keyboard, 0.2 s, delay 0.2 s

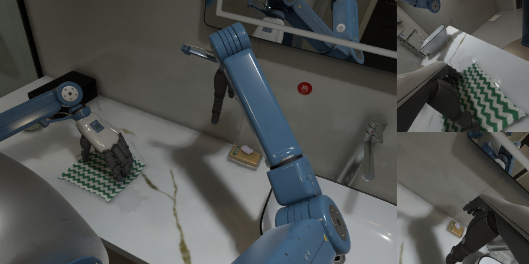R 131 512 784, 0 100 0, 43 0 90, 136, tips 21 -15 175, 30 148 177, 6 149 178, -18 150 173, -40 147 146. L -271 789 753, 1 100 0, -88 1 48, 136, tips 21 16 175, 30 -149 177, 6 -150 178, -18 -150 173, -40 -147 146. Camera 811, 6 62 78, 100 -9 0

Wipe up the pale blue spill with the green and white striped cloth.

L> a12 w17
